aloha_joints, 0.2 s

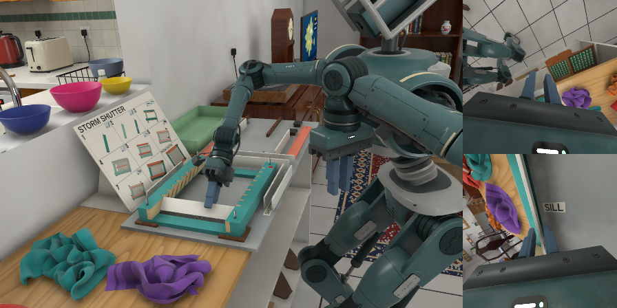R joints 89 30 -115 97 -102 20 -81, 505 15 55, 29 65 -70, -29 -64 -71, 18. L joints 111 89 -80 137 -66 110 -14, 256 330 254, 0 0 -100, 91 41 0, 18. Torso joints 306. Base. Camera 492 990 616, -5 -92 -39, -100 8 -5
[1.929, 1.562, -1.399, 2.394, -1.158, 1.919, -0.238, 0.16, 1.557, 0.516, -2.007, 1.702, -1.772, 0.343, -1.410, 0.16, 0.306, 0.000, 0.000, 0.000]

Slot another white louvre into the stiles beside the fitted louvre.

[1.929, 1.562, -1.399, 2.394, -1.158, 1.919, -0.238, 0.16, 1.560, 0.518, -2.007, 1.705, -1.768, 0.344, -1.413, 0.17, 0.306, 0.000, 0.000, 0.000]
